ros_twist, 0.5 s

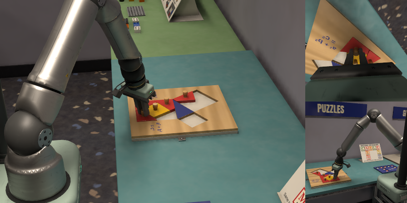R 346 455 30, 16 17 -97, -72 70 0, 16. Base. Camera 264 -1077 913, 7 87 -48, 99 -9 -3

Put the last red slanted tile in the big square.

twist: {linear: {x: 0.001, y: 0.000, z: 0.023}, angular: {x: 0.00, y: 0.00, z: 0.00}}
gripper: {position: 0.040}
cmd_vel: {linear: {x: 0.000, y: 0.000}, angular: {z: 0.000}}
